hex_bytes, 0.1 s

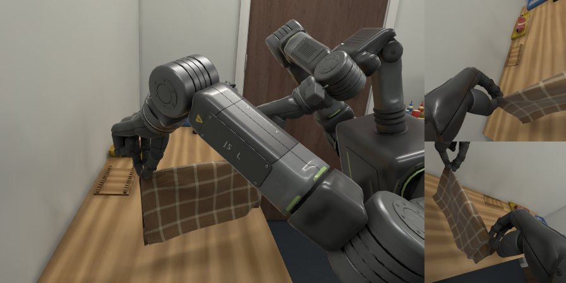R 110 246 679, -16 99 7, -88 -17 44, 0, tips 17 43 122, 24 55 124, 5 53 124, -10 43 56, -22 42 51. L -106 246 561, -10 98 15, 64 17 -75, 0, tips 15 -41 123, 24 -51 125, 8 -52 124, -11 -43 56, -22 -42 51. Base. Camera 1231, 2 32 95, 100 -6 0

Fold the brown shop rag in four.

84C79C7F68137F0869FFF80080080080080080080080080080080080080080080081A7AF81380281A8A0FFF8008008008008008007FF8147FB800800800800800800800800800
